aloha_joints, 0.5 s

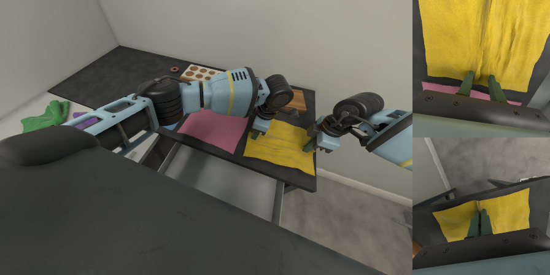R joints 110 38 -92 85 -96 82 -42, 571 -229 794, -1 0 -100, -100 1 1, 3. L joints 104 2 -82 66 72 -89 -28, 562 -33 795, 2 -1 -100, -100 2 -2, 32. Torso joints 369. Base. Head 23 57. Camera 191 27 1257, 50 21 -84, 39 -92 0
[1.811, 0.027, -1.433, 1.147, 1.249, -1.547, -0.489, 0.29, 1.924, 0.663, -1.612, 1.484, -1.683, 1.425, -0.729, 0.02, 0.369, 0.000, 0.000, 0.000, 0.400, 0.999]

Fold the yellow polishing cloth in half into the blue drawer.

[1.805, 0.022, -1.439, 1.135, 1.238, -1.538, -0.494, 0.24, 1.921, 0.660, -1.613, 1.478, -1.682, 1.424, -0.732, 0.00, 0.369, 0.000, 0.000, 0.000, 0.400, 0.999]
